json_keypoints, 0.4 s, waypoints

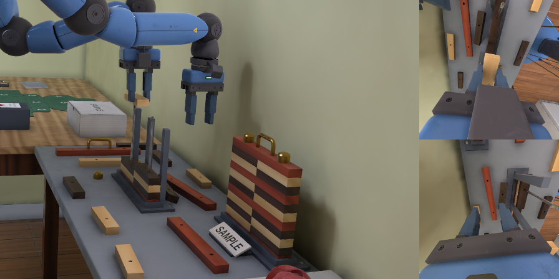R 656 -65 210, 0 0 -100, -99 -17 0, 44. L 527 40 245, 4 -4 -100, -100 -1 -3, 29. Base. Camera 85 -1489 520, 38 90 -23, 93 -37 9
{"right": {"points": [655.5, -65.0, 330.3, 687.4, -60.0, 210.4, 624.3, -70.6, 210.2]}, "left": {"points": [522.9, 44.2, 364.4, 502.6, 39.6, 243.7, 551.7, 40.3, 245.4]}, "base": [0.0, 0.0, 0.000]}

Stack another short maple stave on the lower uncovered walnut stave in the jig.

{"right": {"points": [655.6, -64.8, 330.3, 687.5, -60.1, 210.3, 624.3, -70.5, 210.2]}, "left": {"points": [522.7, 45.7, 353.3, 516.2, 40.9, 233.2, 536.9, 41.2, 233.8]}, "base": [0.5, 0.0, 0.000]}
